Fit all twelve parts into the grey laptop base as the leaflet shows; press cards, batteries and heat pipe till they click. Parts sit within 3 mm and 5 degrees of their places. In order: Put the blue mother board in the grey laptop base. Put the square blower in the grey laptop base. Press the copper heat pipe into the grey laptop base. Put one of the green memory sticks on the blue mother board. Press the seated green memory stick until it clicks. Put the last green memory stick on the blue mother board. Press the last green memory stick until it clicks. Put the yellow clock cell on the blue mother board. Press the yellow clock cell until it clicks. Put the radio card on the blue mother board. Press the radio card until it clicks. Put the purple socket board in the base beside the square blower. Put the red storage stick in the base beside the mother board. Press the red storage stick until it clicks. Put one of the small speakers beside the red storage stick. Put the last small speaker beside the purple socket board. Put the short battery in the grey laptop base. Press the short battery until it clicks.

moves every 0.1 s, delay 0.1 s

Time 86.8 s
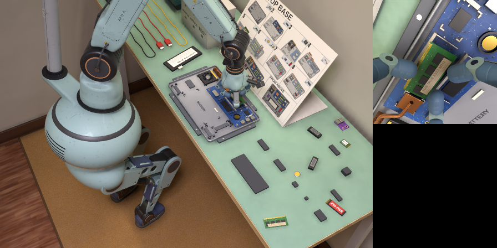C550 R539790518507600503414507450033t500471633i520512631m482512631e476664532

R501502500500501500500
hold
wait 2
R499501500
R498502499501501501500
R498503499
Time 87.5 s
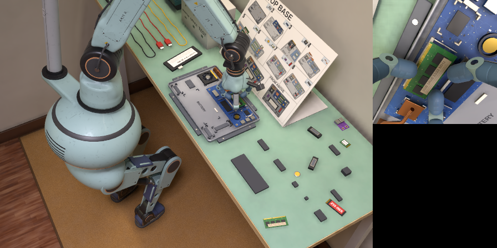C550 R539792518507600503413508452033t500471633i520512631m482512631e477665532

R499505499
R500504500
R500502500
R500500500t500507496i501497500m498496500
hold
